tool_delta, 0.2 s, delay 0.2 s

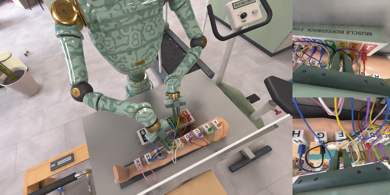R 48 669 154, 49 71 -50, 72 0 70, 11. L 115 747 331, 11 71 -70, 99 1 16, 11. Base. Camera 825, -7 84 54, 100 9 0

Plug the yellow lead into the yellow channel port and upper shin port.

R503500503500500500489 L500501500500500500489 B500500500
